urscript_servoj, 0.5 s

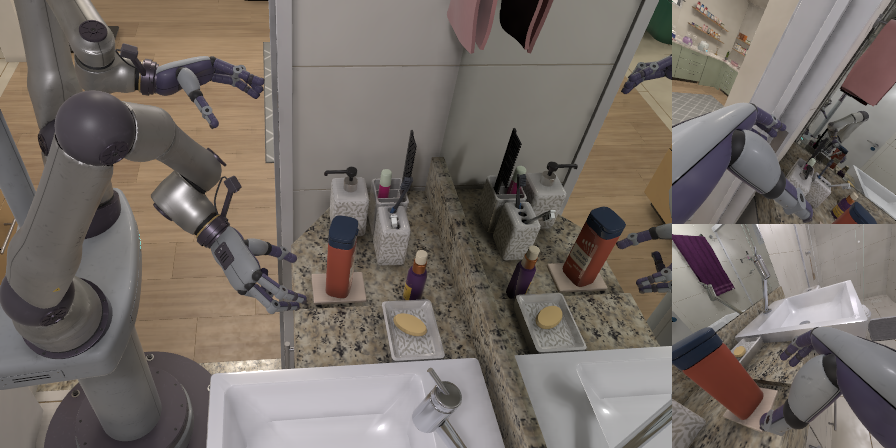R joints -29 26 133 84 -75 32, 446 -232 63, 82 -3 -57, -4 -100 -1, 85, tips 17 1 137, 27 102 138, 6 102 138, -11 30 88. L joints -59 -3 133 79 -57 0, 379 42 263, 69 -63 -36, -71 -69 -14, 106, tips 17 12 136, 28 -115 137, 6 -116 138, -18 -116 134. Camera 353 -892 883, 17 68 -71, 98 -20 5
servoj([-0.5147, 0.4564, 2.3164, 1.4717, -1.3011, 0.5536]) # right
rq_move(50) # right
set_thumb([0.017, 0.001, 0.137]) # right
set_index([0.027, 0.102, 0.138]) # right
set_middle([0.006, 0.102, 0.138]) # right
set_ring([-0.011, 0.030, 0.088]) # right
servoj([-1.0249, -0.0509, 2.3209, 1.3767, -1.0015, -0.0064]) # left
rq_move(0) # left
set_thumb([0.017, 0.012, 0.136]) # left
set_index([0.028, -0.115, 0.137]) # left
set_middle([0.006, -0.116, 0.138]) # left
set_ring([-0.018, -0.116, 0.134]) # left

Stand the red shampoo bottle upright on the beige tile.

servoj([-0.5171, 0.4391, 2.3402, 1.4698, -1.3005, 0.5598]) # right
set_middle([0.005, 0.102, 0.138]) # right
servoj([-1.0258, -0.0499, 2.3202, 1.3779, -1.0034, -0.0068]) # left
